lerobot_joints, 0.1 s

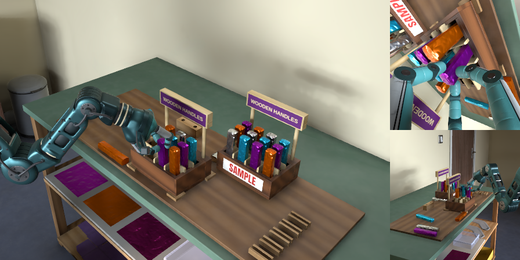R joints 11 24 117 1 -77 -147, 607 -46 153, 50 27 -82, -77 56 -29, 21, tips 0 -25 152, 9 5 150, -18 10 152. Torso joints 607. Base. Camera 436 -1001 834, 23 80 -55, 96 -26 2
{"j1.pos": 10.9, "j2.pos": 23.5, "j3.pos": 116.8, "j4.pos": 0.9, "j5.pos": -76.5, "j6.pos": -147.3, "grip.pos": 14, "thumb_x.pos": 0.0, "thumb_y.pos": -24.9, "thumb_z.pos": 151.8, "index_x.pos": 9.0, "index_y.pos": 5.2, "index_z.pos": 150.2, "middle_x.pos": -18.0, "middle_y.pos": 10.4, "middle_z.pos": 151.6, "t1.pos": 607.2, "forward.pos": 0.0, "left.pos": 0.0, "turn_left.pos": 0.0}

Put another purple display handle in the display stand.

{"j1.pos": 10.9, "j2.pos": 22.8, "j3.pos": 116.3, "j4.pos": 0.8, "j5.pos": -75.3, "j6.pos": -147.3, "grip.pos": 4, "thumb_x.pos": -1.0, "thumb_y.pos": -10.1, "thumb_z.pos": 145.8, "index_x.pos": 8.2, "index_y.pos": 4.1, "index_z.pos": 150.0, "middle_x.pos": -4.0, "middle_y.pos": -5.6, "middle_z.pos": 141.6, "t1.pos": 607.2, "forward.pos": 0.1, "left.pos": 0.0, "turn_left.pos": 0.0}
